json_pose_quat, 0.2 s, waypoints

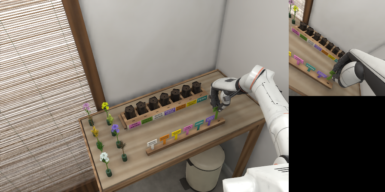R 523 -151 133, 2 0 -100, 100 8 2, 0, tips 22 56 176, 33 76 177, 10 73 178, -14 58 81, -31 59 73. Base. Camera -79 356 918, 70 -19 -68, -33 -94 -8
{"arm": {"position": [0.523, -0.151, 0.133], "rotation": [0.008, 0.679, 0.734, 0.010], "gripper": 0.000, "thumb": [0.022, 0.056, 0.176], "index": [0.033, 0.076, 0.177], "middle": [0.010, 0.073, 0.178], "ring": [-0.014, 0.058, 0.081], "little": [-0.031, 0.059, 0.073]}, "base": [0.000, 0.000, 0.000]}

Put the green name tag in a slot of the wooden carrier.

{"arm": {"position": [0.564, -0.065, 0.143], "rotation": [0.003, 0.679, 0.734, 0.011], "thumb": [0.023, 0.066, 0.173], "index": [0.033, 0.072, 0.176], "middle": [0.009, 0.068, 0.175], "ring": [-0.014, 0.061, 0.080], "little": [-0.030, 0.059, 0.072]}}
